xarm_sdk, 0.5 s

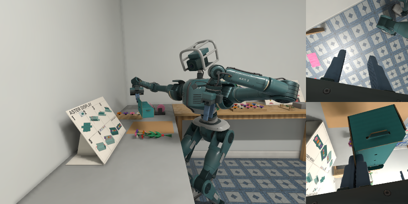R 393 -298 205, 28 66 -70, -92 38 -1, 1. L 353 315 203, 2 -15 -99, -98 -21 1, 40. Base. Camera 950 745 416, -55 -82 -19, -83 56 -4
right.set_servo_cartesian([393.2, -298.3, 204.6, -179.1, 45.4, -111.7])
right.set_gripper_position(9)
left.set_servo_cartesian([353.0, 315.0, 203.1, 179.3, -8.6, -77.6])
left.set_gripper_position(313)
base.move(0.0, 0.0, 0.0)

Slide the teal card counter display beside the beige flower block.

right.set_servo_cartesian([370.5, -384.7, 168.0, -179.5, 45.2, -121.7])
right.set_gripper_position(0)
left.set_servo_cartesian([352.9, 314.9, 203.1, 179.2, -8.6, -77.6])
base.move(0.0, 0.2, 0.0)
